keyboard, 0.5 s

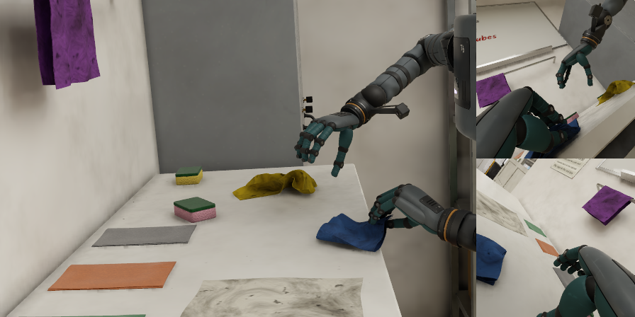R 159 288 1330, -42 86 -28, -62 -50 -60, 81, tips 15 -1 124, 21 94 126, 4 95 125, -12 95 122, -27 94 108. L 247 368 1173, -63 47 61, 36 88 -31, 2, tips 16 -34 126, 26 -50 126, 5 -51 127, -13 -48 122, -27 -49 110. Camera 401, -2 19 98, 100 8 0

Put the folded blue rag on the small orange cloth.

R> a16 r11 w19 i2 l2 L> a6 r9 l2 x2
